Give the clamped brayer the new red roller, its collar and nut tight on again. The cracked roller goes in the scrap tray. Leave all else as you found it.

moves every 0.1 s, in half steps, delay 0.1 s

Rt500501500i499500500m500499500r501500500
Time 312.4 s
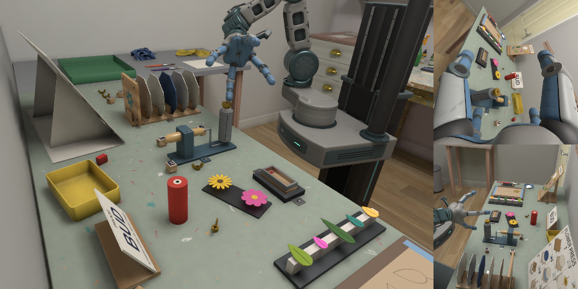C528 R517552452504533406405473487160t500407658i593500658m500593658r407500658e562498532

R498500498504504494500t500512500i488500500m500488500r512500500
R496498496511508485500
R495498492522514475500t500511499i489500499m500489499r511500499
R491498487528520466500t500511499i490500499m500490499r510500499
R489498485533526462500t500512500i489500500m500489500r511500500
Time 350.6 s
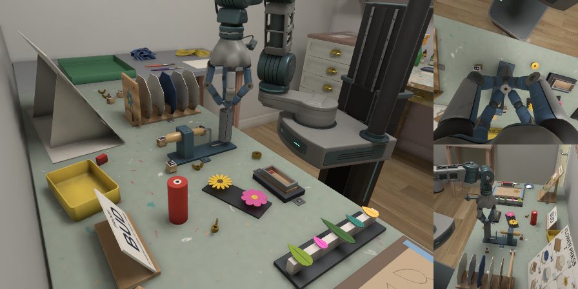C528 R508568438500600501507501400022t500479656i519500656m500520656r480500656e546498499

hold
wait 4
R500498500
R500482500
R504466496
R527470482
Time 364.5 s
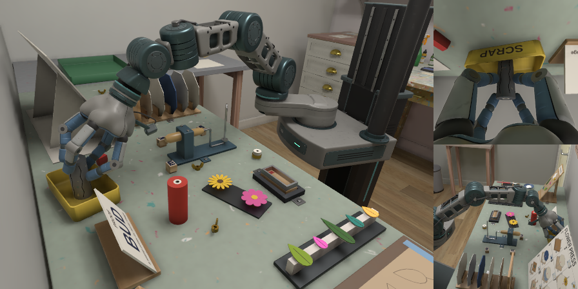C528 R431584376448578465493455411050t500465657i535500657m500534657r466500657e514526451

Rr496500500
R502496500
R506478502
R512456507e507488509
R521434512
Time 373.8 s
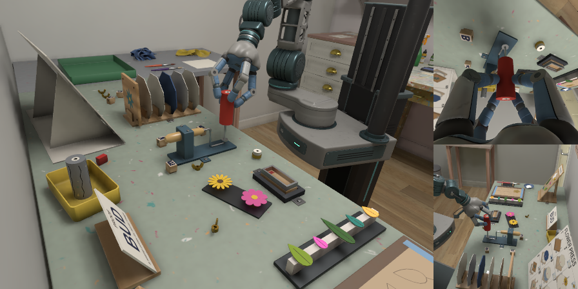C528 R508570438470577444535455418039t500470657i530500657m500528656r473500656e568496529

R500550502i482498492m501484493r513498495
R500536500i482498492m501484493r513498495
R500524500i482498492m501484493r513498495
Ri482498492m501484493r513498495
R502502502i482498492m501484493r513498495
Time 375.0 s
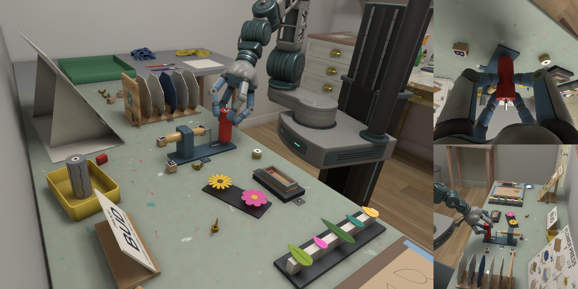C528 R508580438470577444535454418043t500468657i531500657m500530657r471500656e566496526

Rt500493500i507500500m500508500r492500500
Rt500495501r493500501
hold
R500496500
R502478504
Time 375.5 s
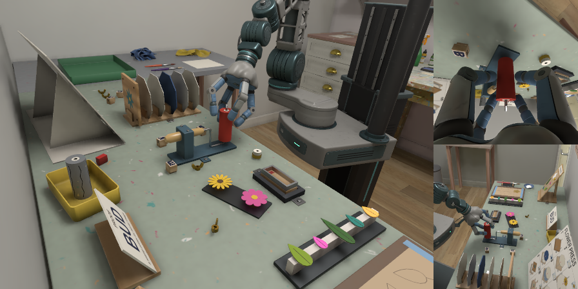C528 R508580438470577444535455418057t500462658i538500657m500538657r463500657e566496526

R505456510r499500500
R515434517500500498500
R525424514504502494500
R543444487515508485500
R558474452526514476500
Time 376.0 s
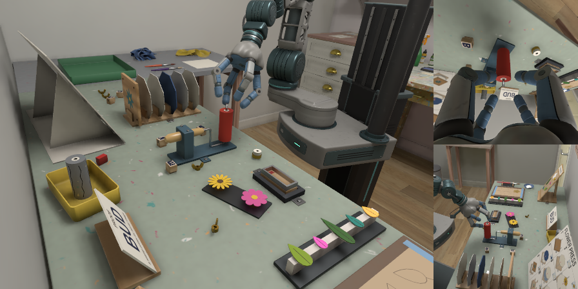C528 R514565440473581448531457415057t500462658i538500657m500538657r462500657e570497533

R561504432532516472500
R559522432534516472500
R548538441536516474500
R537550453536512478500
R524562468533508480500
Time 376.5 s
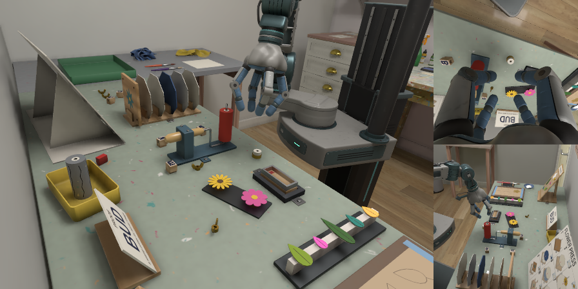C528 R527570426487596476511478403057t500462658i538500657m500538657r462500657e556496513

R514568479531504482500
R505560488525502486500
R502544496517500489500
R500522500508500495500
hold
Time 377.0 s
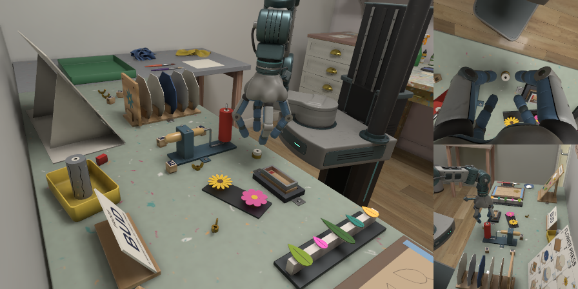C528 R530585423500600500507500400057t500462658i538500657m500538657r462500657e548500490

hold
R500500502
hold
hold
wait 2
R500516500t500505500i496500500m500496500r504500500e502508496
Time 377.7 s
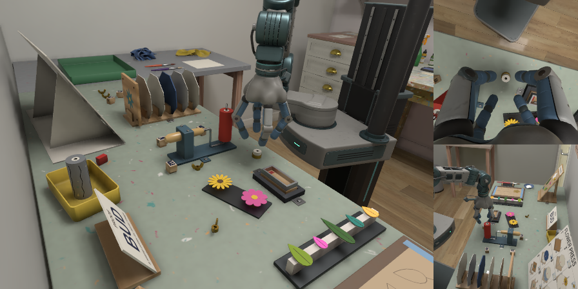C528 R530585423500600500506500400057t500462658i538500657m500538657r462500657e548500490

R500532500e503512492
R502544500t500505500r504500500
R500546500t500505500i496500500m500496500r504500500
R500540500r504500500
R500528500i496500501m500496501
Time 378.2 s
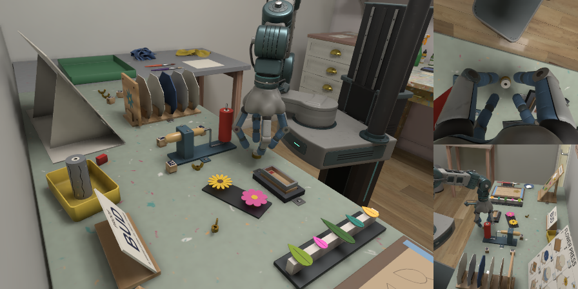C528 R530595423500600500506500400045t500469658i533500657m500533657r467500657e548502487

R500514500t500502500i498500500m500498500
Rt500506498i493500498m500493498r508500498
Rt500499500i499500500m500499500r501500500
hold
Rt500503501i497500501m500498501r502500501
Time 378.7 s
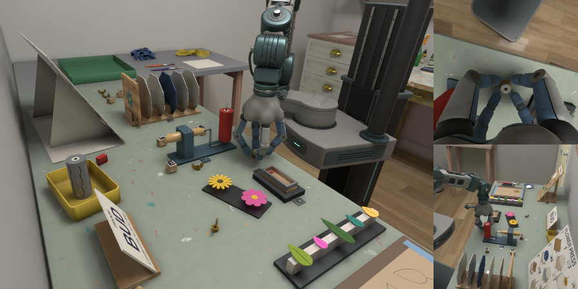C528 R530597423500600500506500400037t500472657i529500657m500528657r472500657e547502486

Rt500504501m500496501
Rt500505500i495500500r504500500
Rt500506500i495500500m500495500r505500500
Rt500506500i495500500m500494500
Rt500506500i495500500m500494500r504500500
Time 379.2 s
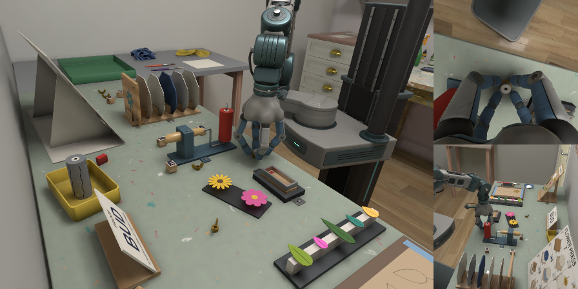C528 R530597423500600500506500400026t500478658i523500657m500524658r477500657e547502486

Rt500506500i495500500m500494500r505500500
Rt500502499i495500500m500497499
Rt500500499i495500500m500499499r505500500
Rt500505498i497500498m500494497r503500498
R500498500t500506498i496500497m500493497r504500497
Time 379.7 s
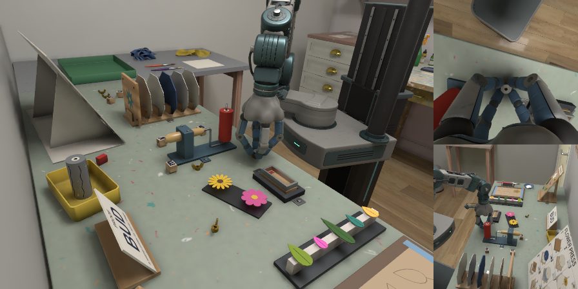C528 R530597423500600500506500400019t500482658i519500658m500520658r481500658e547502487

R500484500
R500464500r504500498
R500440500
R500422500
R494412506
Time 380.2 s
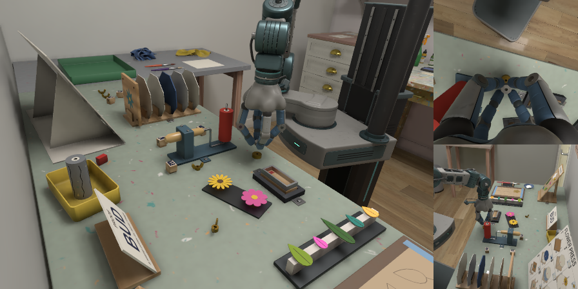C528 R530585423500600500507500400018t500483658i519500657m500520658r481500657e548500490

R485408511
R471412520
R454424529
R437442540
R428460547
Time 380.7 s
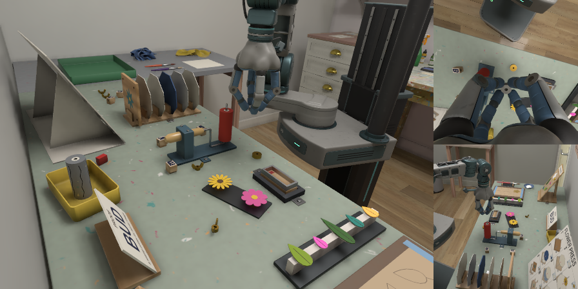C528 R520564429500600500506500400018t500483658i519500657m500520658r481500657e548498497

R428480547
R437496542
R462516523
R487528507
R500522500
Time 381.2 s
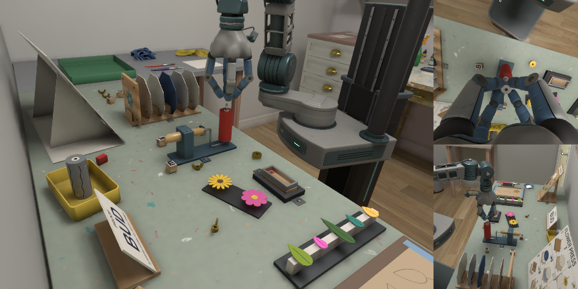C528 R508564438500600500507500400018t500483658i519500657m500520658r481500657e546498499

R502508500500498500500
hold
hold
R500506500
R500512502
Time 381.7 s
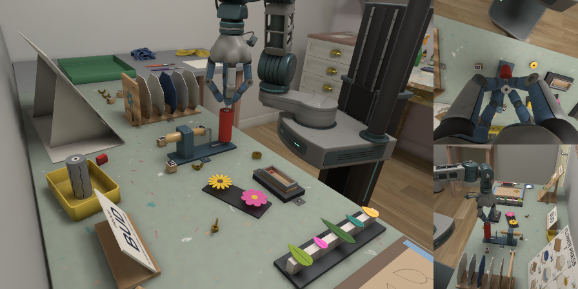C528 R508566438500600500507500400018t500483658i519500657m500520658r481500657e546498499

R500514502
R500512500
hold
R500502500
hold
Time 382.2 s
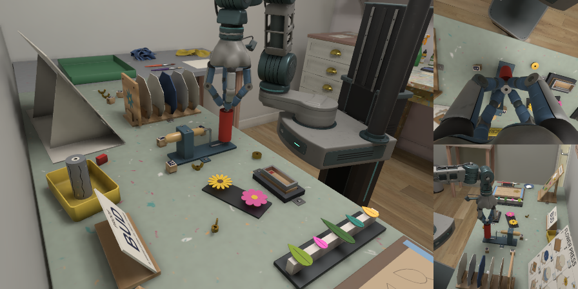C528 R508568438500600500507500400018t500483658i519500657m500520658r481500657e546498499

hold
R500506500
R500512500
R500514500
R500512500
hold
R500502500i495501498r504501498
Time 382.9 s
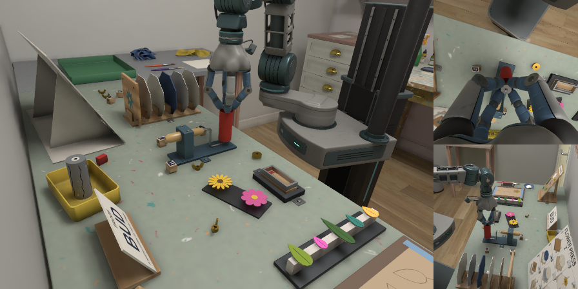C528 R508571438500600500507500400018t500483658i519500657m500520658r481500657e546498499

hold
Rt500504499i495501498r504501499
hold
Rt500503499i497501499m500495498r503501499
Rt500501499i499500499m500498499r501500499
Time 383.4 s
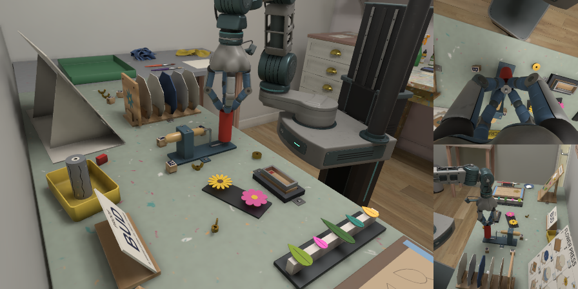C528 R508571438500600500507500400018t500483658i518500657m500520658r481500657e546498499

Rt500499500i501500500m500501500r499500500
Rt500497500i503500500m500503500r497500500
Rt500495500i505500500m500505500r495500500
Rt500486499i510500500m500510499r490500500
R500496500t500490499i508500500m500507499r493500500
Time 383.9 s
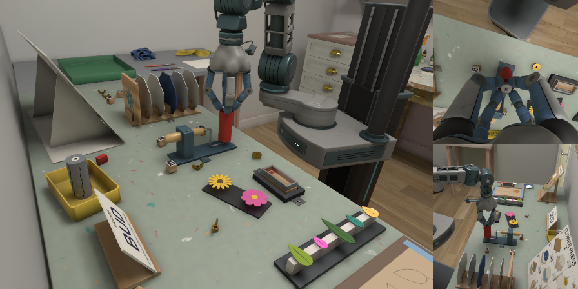C528 R508571438500600500507500400027t500479658i523500657m500524658r477500657e546499499

R500476500t500494500
R504458496r498500500
R523454484
R546466467
R567494455
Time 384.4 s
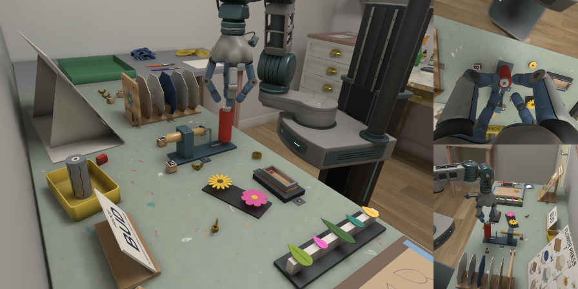C528 R511563436500600500507500400041t500470658i529500657m500530657r470500657e547498498

R578522449
R576548451500502500500m500499500
R563566456e508510472
R538580475
R517586493
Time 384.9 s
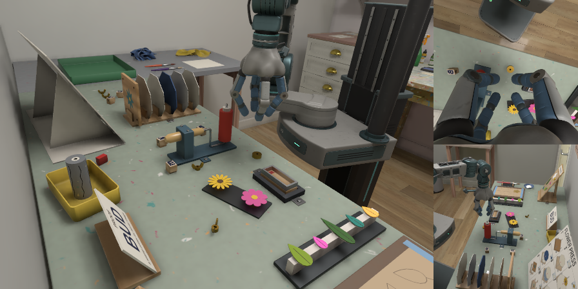C528 R529574423500600501507501400040t500470658i529500657m500530657r470500657e549499492

R502574498
R500552500
R500526502
hold
R498500500
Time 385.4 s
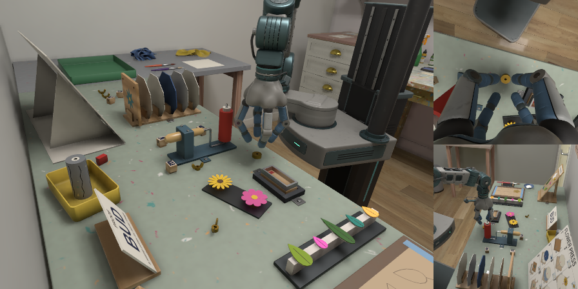C528 R530588423500600500507500400040t500470658i529500657m500529657r470500657e548500489

hold
hold
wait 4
R500516500
R500532500
R500542500
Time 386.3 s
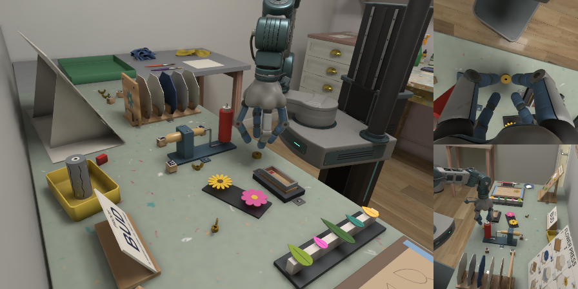C528 R530589423500600500507500400040t500470658i529500657m500529657r470500657e548501489

R500544500
R500538500
R500526500
R500512500
hold
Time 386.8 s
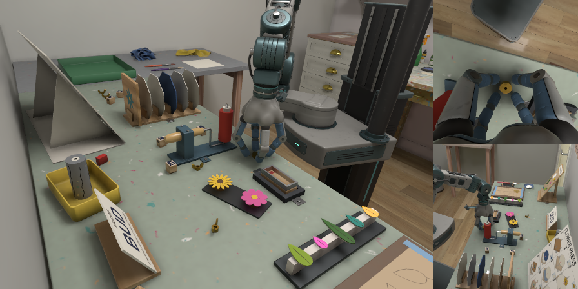C528 R530600423500600500507500400040t500470658i529500657m500529657r470500657e547502485

hold
Rt500505500i496500500m500496500r505500500
R500500500
Rt500506500i496500500m500496500r505500500
Rt500506500i495500500m500496500r505500500
Rt500506500m500496500r505500500
